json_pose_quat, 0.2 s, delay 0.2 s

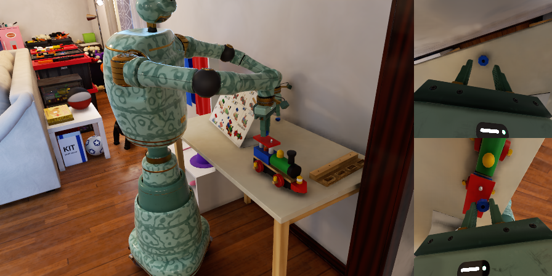R 523 -57 180, 0 0 -100, -26 -97 0, 27. L 526 504 54, 12 3 -99, 26 -97 0, 46. Base. Camera 657 -1221 711, -28 86 -43, 96 28 -6
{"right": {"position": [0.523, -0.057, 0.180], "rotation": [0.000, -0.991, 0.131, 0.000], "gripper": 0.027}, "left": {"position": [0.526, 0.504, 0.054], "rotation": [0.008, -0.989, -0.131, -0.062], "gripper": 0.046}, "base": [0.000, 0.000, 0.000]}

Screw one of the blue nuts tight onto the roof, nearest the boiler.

{"right": {"position": [0.526, -0.059, 0.178], "rotation": [-0.001, -0.991, 0.131, -0.004], "gripper": 0.000}, "left": {"position": [0.525, 0.504, 0.054]}}
